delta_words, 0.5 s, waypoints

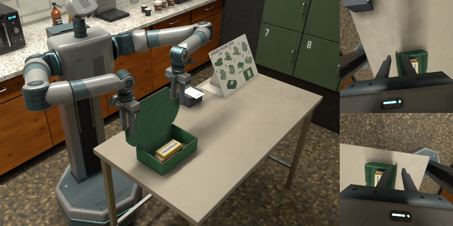R -180 951 1228, 0 100 0, -74 0 67, 39. L 47 951 1479, 0 100 0, 74 0 -67, 39. Base. Camera 1155, 0 57 82, 100 -1 0

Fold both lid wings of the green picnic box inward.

R left 1 down 1 tipaway 0 close 39 L left 1 down 1 near 1 tipaway 0 close 39 B500500500
